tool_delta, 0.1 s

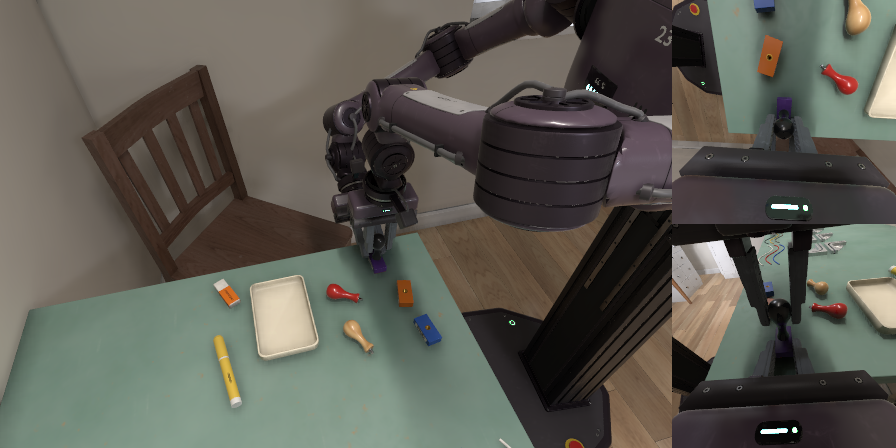R 67 624 546, 24 45 -86, -96 1 -26, 24. L 73 581 523, 0 100 0, -97 0 -22, 26. Camera 642, -1 71 70, 100 1 0

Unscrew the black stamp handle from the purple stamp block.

R500501501500500500477 L498499500500499447491
